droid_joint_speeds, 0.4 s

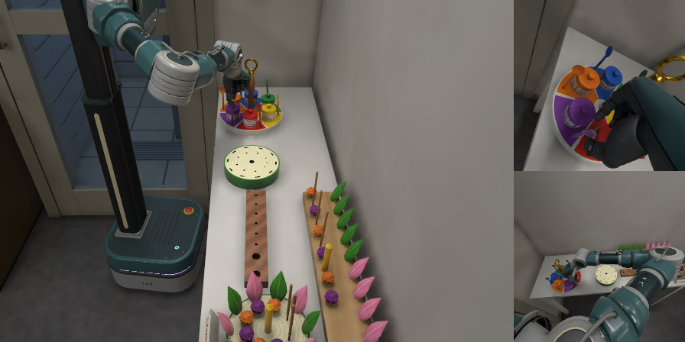R joints 80 49 -104 126 74 -44 0, 361 -12 128, -4 -5 -100, 16 98 -6, 14, tips 15 26 124, 15 67 126, 6 43 74, -10 40 66, -21 39 59. Torso joints 751. Base. Camera 560 -1229 841, -7 76 -64, 99 10 2

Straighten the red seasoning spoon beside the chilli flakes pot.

[0.39, 0.12, 0.21, 0.19, 0.36, -0.19, 0.15, 0.86, 0.000, 0.000, 0.000, 0.000, 0.000, 0.000, 0.000, 0.000, 0.000, 0.000, 0.000, 0.000, 0.000, 0.000, 0.000, -0.004, 0.000, 0.000, 0.000]
